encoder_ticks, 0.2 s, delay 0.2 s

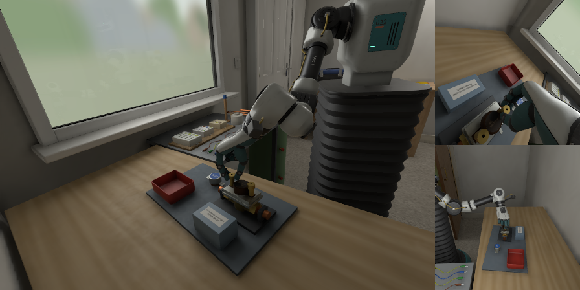R joints 34 14 69 -26 -101 83, 507 -445 114, 0 1 -100, -11 -99 -1, 10, tips 16 35 124, 24 60 125, 6 61 125, -10 40 61, -21 39 55. Torso joints 395. Base. Camera 962 -325 412, -87 -30 -40, -29 95 -8
2435,2202,2838,1752,893,2994,10,16,35,124,24,60,125,6,61,125,-10,40,61,-21,39,55,395,0,0,2048

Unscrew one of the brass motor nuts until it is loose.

2258,2327,3097,2041,1110,2528,0,16,49,119,23,53,123,6,55,123,-10,40,58,-21,40,52,395,0,0,2048
